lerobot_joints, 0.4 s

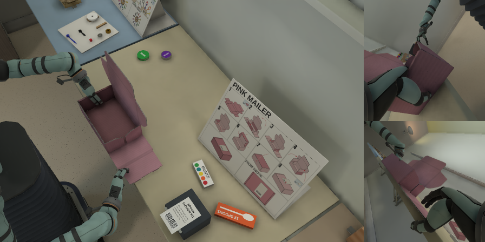R joints -10 25 5 105 117 -49 -69, 405 -252 7, 53 46 -72, 54 47 70, 44, tips 12 11 105, 18 68 105, 3 68 105. L joints 28 34 -24 98 94 -73 -42, 475 115 21, 26 -19 -95, -5 98 -21, 5, tips 11 -32 103, 18 -49 104, 3 -50 105. Torso joints 249. Base. Camera 289 -826 1207, 30 47 -83, 84 -54 0
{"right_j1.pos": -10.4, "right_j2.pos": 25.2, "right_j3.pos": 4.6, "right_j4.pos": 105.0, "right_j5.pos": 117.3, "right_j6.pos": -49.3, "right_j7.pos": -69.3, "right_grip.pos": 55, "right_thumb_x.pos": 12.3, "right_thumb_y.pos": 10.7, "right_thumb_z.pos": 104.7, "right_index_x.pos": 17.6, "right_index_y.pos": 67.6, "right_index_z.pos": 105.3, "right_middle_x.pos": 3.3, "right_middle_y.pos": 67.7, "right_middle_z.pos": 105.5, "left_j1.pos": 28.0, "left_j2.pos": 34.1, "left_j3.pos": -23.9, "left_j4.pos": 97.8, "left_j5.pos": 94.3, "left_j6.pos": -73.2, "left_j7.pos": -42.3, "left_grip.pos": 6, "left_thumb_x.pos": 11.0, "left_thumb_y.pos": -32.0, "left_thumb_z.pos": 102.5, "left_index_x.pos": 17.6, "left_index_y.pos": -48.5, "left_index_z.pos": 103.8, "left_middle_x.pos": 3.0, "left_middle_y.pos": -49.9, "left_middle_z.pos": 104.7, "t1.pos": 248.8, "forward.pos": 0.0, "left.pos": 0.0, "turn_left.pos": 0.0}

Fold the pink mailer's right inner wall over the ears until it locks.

{"right_j1.pos": -4.4, "right_j2.pos": 32.7, "right_j3.pos": 1.9, "right_j4.pos": 107.1, "right_j5.pos": 112.8, "right_j6.pos": -47.5, "right_j7.pos": -57.6, "right_grip.pos": 56, "right_thumb_x.pos": 12.7, "right_thumb_y.pos": 10.1, "right_thumb_z.pos": 104.9, "right_index_x.pos": 17.6, "right_index_y.pos": 67.5, "right_index_z.pos": 105.6, "right_middle_x.pos": 3.3, "right_middle_y.pos": 67.8, "right_middle_z.pos": 105.5, "left_j1.pos": 27.1, "left_j2.pos": 33.2, "left_j3.pos": -23.9, "left_j4.pos": 96.7, "left_j5.pos": 93.6, "left_j6.pos": -72.4, "left_j7.pos": -44.9, "left_grip.pos": 0, "left_thumb_x.pos": 14.3, "left_thumb_y.pos": -44.1, "left_thumb_z.pos": 98.0, "left_index_x.pos": 17.2, "left_index_y.pos": -41.5, "left_index_z.pos": 101.1, "left_middle_x.pos": 3.2, "left_middle_y.pos": -44.8, "left_middle_z.pos": 102.2, "t1.pos": 248.2, "forward.pos": 0.0, "left.pos": 0.0, "turn_left.pos": 0.0}
